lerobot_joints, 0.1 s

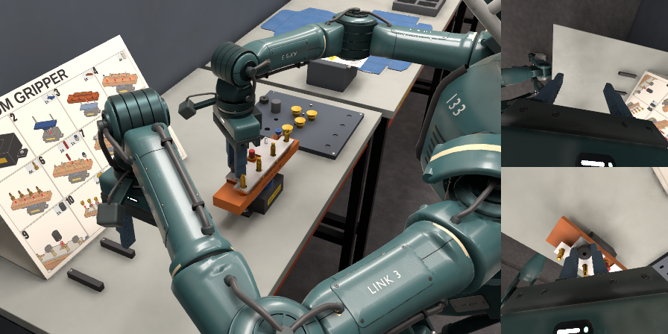R joints 89 2 -83 74 -93 96 -160, 472 58 101, 0 0 -100, 78 -62 0, 24. L joints 90 67 -72 102 93 -108 -56, 435 362 171, 1 1 -100, 100 -2 1, 76. Torso joints 257. Base. Camera 76 758 699, 37 -71 -60, -89 -46 0
{"right_j1.pos": 89.1, "right_j2.pos": 1.8, "right_j3.pos": -83.3, "right_j4.pos": 73.8, "right_j5.pos": -92.6, "right_j6.pos": 96.4, "right_j7.pos": -159.7, "right_grip.pos": 21, "left_j1.pos": 89.8, "left_j2.pos": 67.1, "left_j3.pos": -71.6, "left_j4.pos": 101.8, "left_j5.pos": 92.6, "left_j6.pos": -107.8, "left_j7.pos": -56.2, "left_grip.pos": 69, "t1.pos": 257.2, "forward.pos": 0.0, "left.pos": 0.0, "turn_left.pos": 0.0}

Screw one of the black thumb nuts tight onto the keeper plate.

{"right_j1.pos": 88.8, "right_j2.pos": 1.8, "right_j3.pos": -83.2, "right_j4.pos": 73.9, "right_j5.pos": -92.8, "right_j6.pos": 96.3, "right_j7.pos": -132.1, "right_grip.pos": 0, "left_j1.pos": 89.8, "left_j2.pos": 67.1, "left_j3.pos": -71.5, "left_j4.pos": 101.7, "left_j5.pos": 92.6, "left_j6.pos": -107.9, "left_j7.pos": -56.3, "left_grip.pos": 69, "t1.pos": 257.0, "forward.pos": 0.1, "left.pos": 0.0, "turn_left.pos": 0.0}
